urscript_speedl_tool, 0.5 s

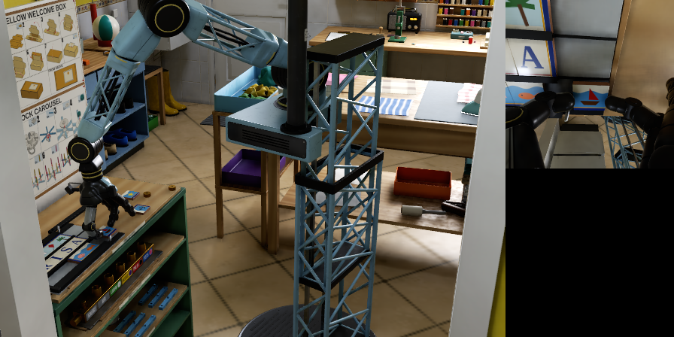R -458 943 1717, 11 99 -1, 33 -3 94, 41, tips 0 -33 158, 30 114 165, 0 31 160, -30 114 166. Base. Camera 978, 0 40 92, 100 1 0

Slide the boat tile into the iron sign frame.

speedl(in_tool([-0.001, 0.000, 0.009, 0.01, -0.01, -0.01]), a=5)
rq_move(192)
set_thumb([0.000, 0.000, 0.000])
set_index([0.000, 0.002, -0.002])
set_middle([0.000, 0.002, 0.000])
set_ring([0.000, 0.009, -0.008])
set_base([0.000, 0.000, 0.000])
